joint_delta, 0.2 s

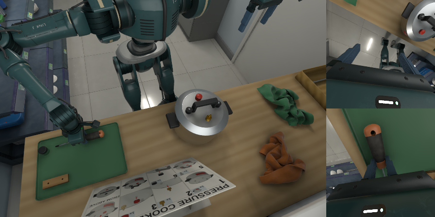R joints 100 96 -125 112 -101 68 -59, 301 -468 840, -1 0 -100, 98 -21 -1, 26. L joints 151 56 -119 110 -53 102 -131, 353 267 1209, 0 0 -100, 0 -100 0, 110. Torso joints 408. Base. Camera 677 -347 1552, -41 31 -86, 51 86 7

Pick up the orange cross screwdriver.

R507510518510505525497474 L501493496503512480591460
